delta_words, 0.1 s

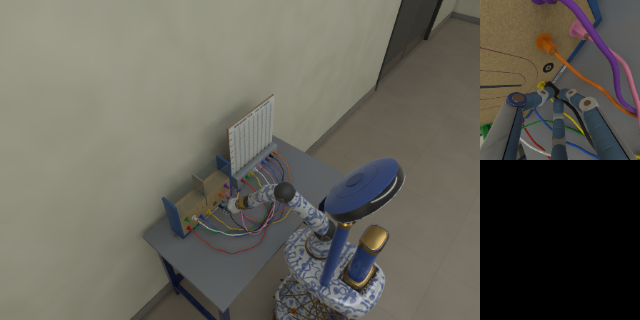R -133 1664 1193, -57 73 38, 59 69 -42, 10, tips 0 -19 147, 7 3 149, -12 3 149. Base. Camera 1768, -2 72 69, 100 3 0

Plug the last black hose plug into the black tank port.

R left 12 down 25 away 10 cw 6 tipright 1 close 10t500500500i487497494m514498494 B500500500
